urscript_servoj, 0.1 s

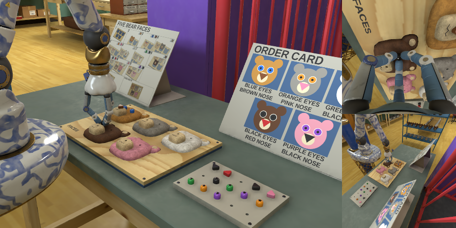R joints -18 21 -7 133 6 26 43, 385 65 55, 0 0 -100, 80 -60 0, 10, tips 0 -13 146, 12 6 146, -11 7 146. Torso joints 579. Base. Camera -158 -793 488, 64 66 -38, 72 -69 0
servoj([-0.3106, 0.3700, -0.1229, 2.3173, 0.0971, 0.4565, 0.7579])
rq_move(236)
set_thumb([0.000, -0.013, 0.146])
set_index([0.012, 0.006, 0.146])
set_middle([-0.011, 0.007, 0.146])
set_torso([0.579])
set_base([0.000, 0.000, 0.0000])

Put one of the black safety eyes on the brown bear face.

servoj([-0.3078, 0.3815, -0.1198, 2.3193, 0.1010, 0.4417, 0.7542])
rq_move(255)
set_thumb([0.000, -0.008, 0.144])
set_index([0.003, 0.002, 0.141])
set_middle([-0.003, 0.003, 0.141])
